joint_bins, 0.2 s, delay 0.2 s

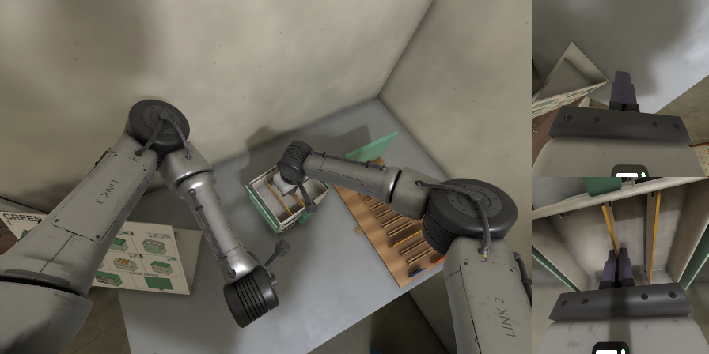R joints 75 7 -110 78 79 -66 24, 498 30 130, -1 0 -100, -79 61 0, 2. L joints 76 12 -120 139 56 -94 95, 223 70 199, 15 19 -97, -60 -77 -24, 0. Torso joints 589. Base. Head 17 66. Camera 217 18 815, 39 12 -91, 30 -95 0

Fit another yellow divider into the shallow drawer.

128 128 128 128 128 128 128 1 128 128 128 128 128 128 128 0 128 128 128 128 128 128
